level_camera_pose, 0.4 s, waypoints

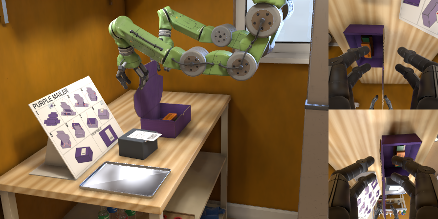R -24 418 1938, -11 94 -33, 93 -2 -37, 30, tips 18 -23 146, 18 23 146, -18 23 146, -18 -22 146. L -136 416 1642, 12 94 32, -94 1 34, 50, tips 18 33 147, 18 -33 146, -18 -32 146, -18 33 146. Base. Camera 656, -1 31 95, 100 4 0
R494605735489594467593498463030t500500500i500500500m500500500r500500500 L466604660512594532406501534050t500500500i500500500m500500500r500500500 B500500500

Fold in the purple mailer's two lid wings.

R494605735489594468593498463030t500501500i500501500 L466604661512594532406501534050
